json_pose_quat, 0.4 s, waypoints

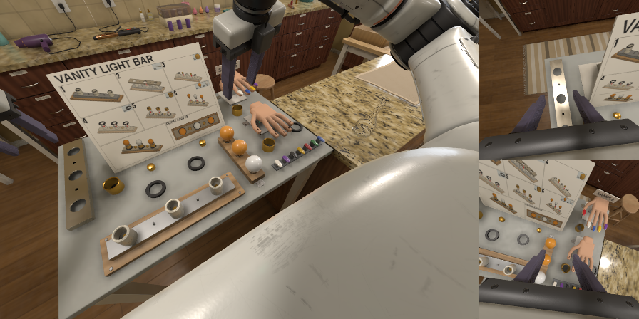R 487 -262 1108, 34 -7 -94, 17 -98 13, 70. L 663 241 1020, 39 1 -92, 2 -100 0, 70. Base. Head -32 52. Camera 134 -40 1332, 53 -33 -78, -53 -85 0
{"right": {"position": [0.487, -0.262, 1.108], "rotation": [0.052, 0.980, 0.096, 0.167], "gripper": 0.070}, "left": {"position": [0.663, 0.241, 1.020], "rotation": [0.002, -0.980, -0.011, -0.201], "gripper": 0.070}, "base": [0.000, 0.000, 0.000], "head": [-0.561, 0.901]}

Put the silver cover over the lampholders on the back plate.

{"right": {"position": [0.539, -0.210, 1.025], "rotation": [0.027, 0.991, 0.097, 0.091], "gripper": 0.049}, "left": {"position": [0.664, 0.241, 0.916], "gripper": 0.082}}
